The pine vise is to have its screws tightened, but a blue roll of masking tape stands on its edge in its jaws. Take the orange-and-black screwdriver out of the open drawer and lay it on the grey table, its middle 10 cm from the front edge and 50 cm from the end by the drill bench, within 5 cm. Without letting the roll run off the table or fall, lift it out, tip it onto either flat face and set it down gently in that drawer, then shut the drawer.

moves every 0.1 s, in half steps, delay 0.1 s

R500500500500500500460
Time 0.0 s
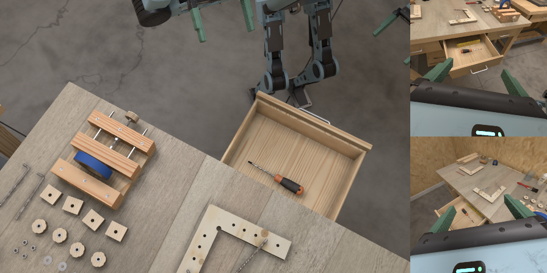C568 R512699392525545414409480464110e461741447 L627751415429549449447510584110e713784458

R507516497503498501460
R520540490508494503460
R532566483511490506465
R542586482516488507500
R548598479518486508500
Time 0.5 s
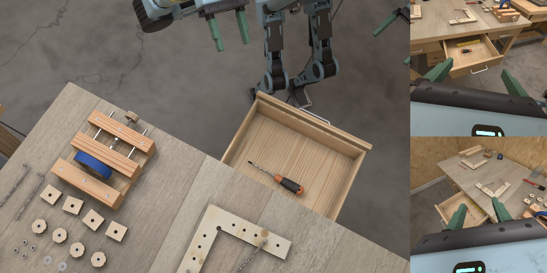C568 R517709390527551418412480458052e462746445 L627751415429549449447510584110e713784458

R550602479518484508500
R550600479518484508500
R550600481518484508500
R549600481518484508500
R548598479516484509500
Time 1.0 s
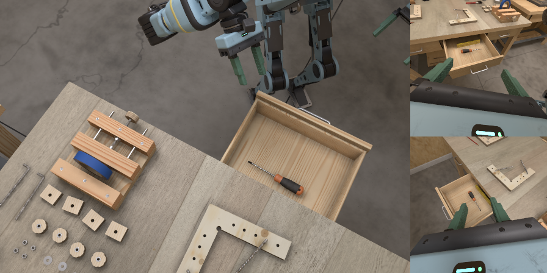C568 R531737384534566433420482442052e465757442 L627751415429549449447510584110e713784458

R548600479516486509500
R548600479518486508500
R545598478518486508500e502484489
R542594475516486507500e517514472
R540592472513488506500e529548463
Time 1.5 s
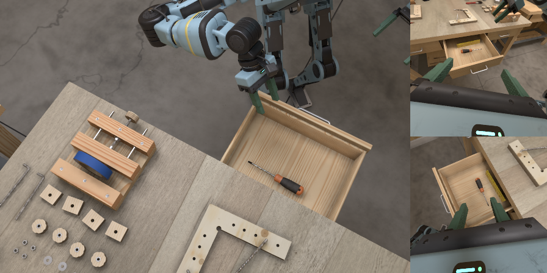C568 R545767377536580452432487428052e466758439 L627751415429549449447511584110e713783459

R541594467511490506500
R538594464510490505500
R535596458510492505500
R532596455508494503500
R529592452506494504500
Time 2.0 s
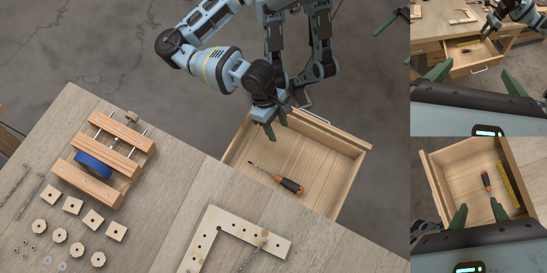C568 R555793366536586463439492421052e478775430 L627751415429549449447510584110e713784458

R525592448503496503500
R523590444503498501500
R520584445
R514572447500500500500
R509554458
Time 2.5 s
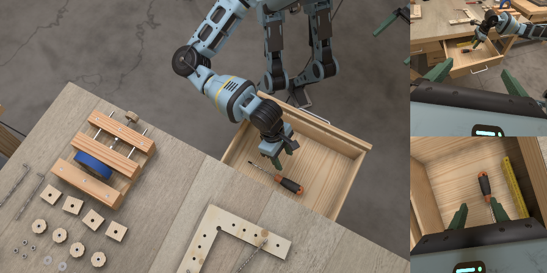C568 R561814353536587467441494420052e488784426 L627751415429549449447510584110e713784458

R506536472
R502520482
hold
hold
hold
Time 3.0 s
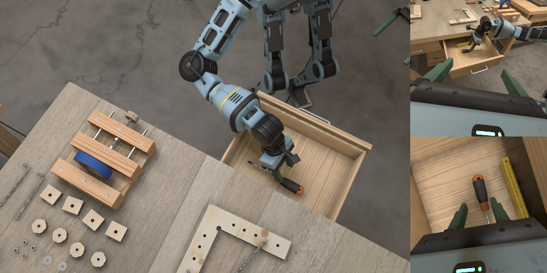C568 R562821347536587467441494420052e493788424 L627751415429549449447510584110e713784458

hold
R504510494497498499500
R510522488497498497500
R514536480496496495500
R518542474495494493500
R517538476495494493500
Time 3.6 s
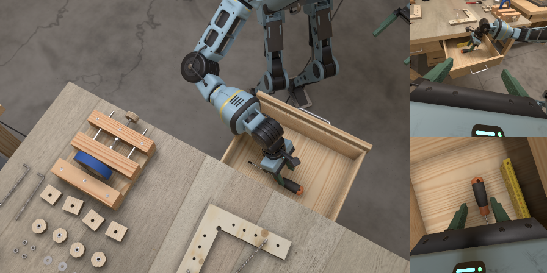C568 R564826344538586465442493419052e495790424 L627751415429549449447510584110e713784458

R514530482495496493500
R508520488
R506514493
hold
R501502497499500498500
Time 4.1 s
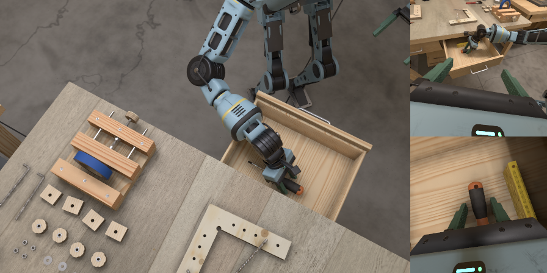C568 R567834340543583465445493417052e500793423 L627751415429549449447510584110e713784458

R500500500
hold
R500498500500500500460
R500500500500500500460
R500500500500500500460
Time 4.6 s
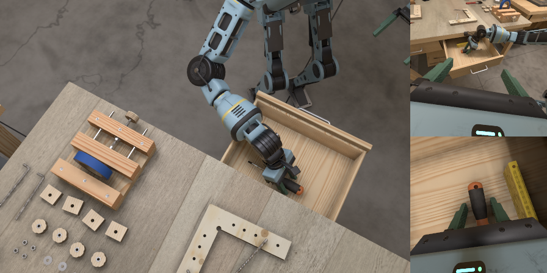C568 R567834340544583464445493417038e499793423 L627751415429549449447510584110e713784458

R500500500500500500466
R500496500
R502474506
R500446511
R490422519500504500500
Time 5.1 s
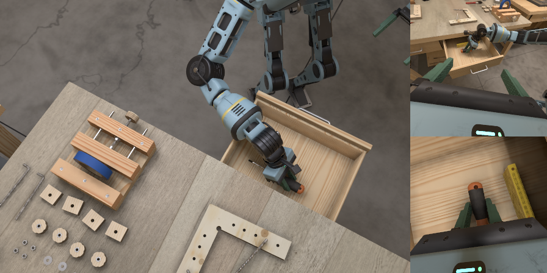C568 R567830341544582464445493417033e499793423 L627751415429549449447510584110e713784458

R480406527500506500500
R469400531501508502500
R462400530501510502500
R454404526502512499500
R446408521502514499500
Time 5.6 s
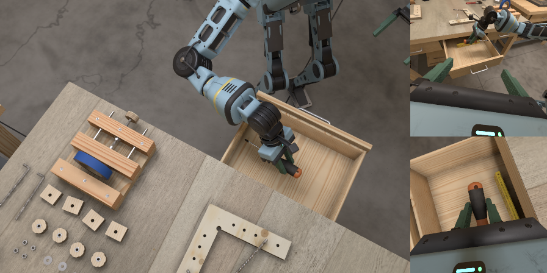C568 R558802349540583460437493422033e486781425 L627751415429549449447510584110e713784459

R429420506500518500500
R413436491500522500500e460462520
R403460475500526500500
R398478464500528500500
R395490457501528502500
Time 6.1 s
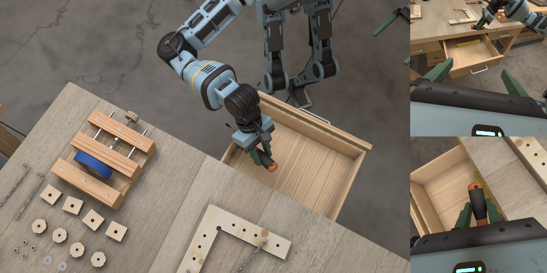C568 R535787346531583453422493438033e476771430 L627751415429549449447510584110e713784458

R395494455501526502500
R395496455500526500500
R392496454498528501500
R395496455499528503500
R397498454501528502500
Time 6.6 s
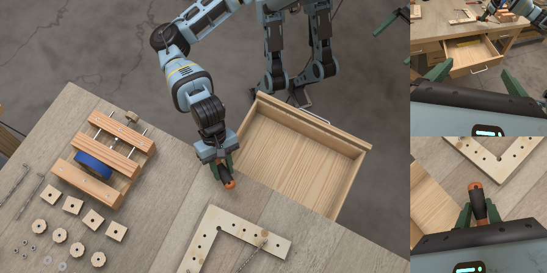C568 R506786334518583447409493459033e473766432 L627751415429549449447510584110e713784458

R400504457500528500500
R410516462498524501500
R436532473499516503500
R461544483499510503500
R482540492
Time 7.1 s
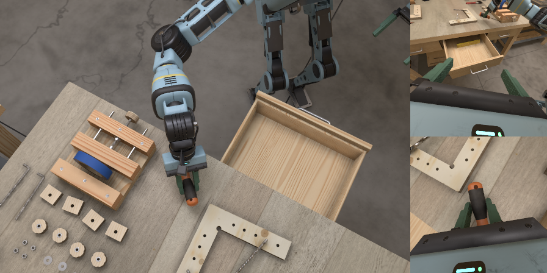C568 R486792325508583444403493476033e474766430 L627751415429549449447510584110e713784458

R496528500500502500500
R501512502
hold
hold
R500504500
R500508500
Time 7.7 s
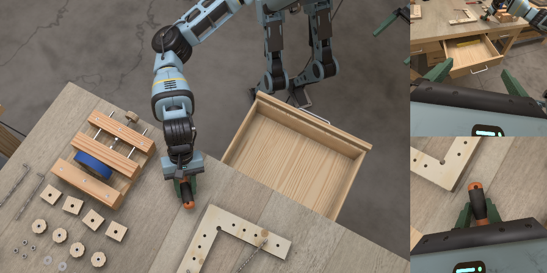C568 R485796325507583444403493477033e474768431 L627751415429549449447510584110e713784458

R500510500
R500510500
R500512500
R502512499
R500500500
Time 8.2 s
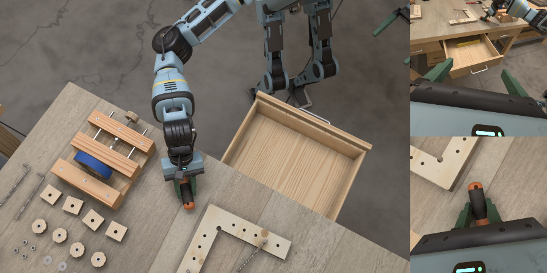C568 R485798325507582444403493477033e474768431 L627751415429549449447511584110e713784458

hold
hold
hold
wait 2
R500500500500500500521
hold
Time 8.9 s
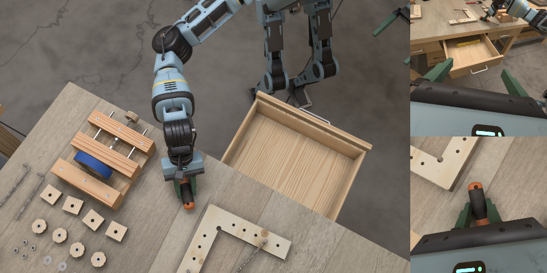C568 R485798325507583444403493477033e474768431 L627751415429549449447510584110e713784458

hold
hold
R500494500
R500474504
R497450510501500502500
